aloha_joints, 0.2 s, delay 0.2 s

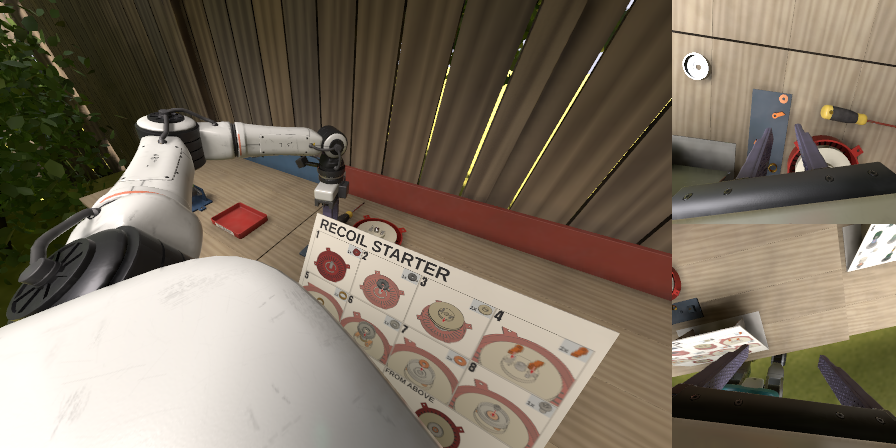R joints 137 29 -108 89 -50 98 -123, 418 -138 364, 0 0 -100, 0 -100 0, 128. L joints 114 80 -122 94 -86 82 141, 411 495 81, -1 0 -100, 79 61 -1, 41. Torso joints 379. Base. Head 54 39. Camera 120 69 519, 45 63 -63, 81 -59 0
[1.988, 1.388, -2.127, 1.644, -1.506, 1.435, 2.462, 0.32, 2.400, 0.512, -1.878, 1.560, -0.864, 1.717, -2.154, 1.00, 0.379, 0.000, 0.000, 0.000, 0.944, 0.685]

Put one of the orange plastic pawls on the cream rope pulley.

[1.952, 1.461, -2.141, 1.695, -1.558, 1.399, 2.399, 0.32, 2.400, 0.512, -1.878, 1.560, -0.865, 1.717, -2.154, 1.00, 0.379, 0.000, 0.000, 0.000, 0.944, 0.685]
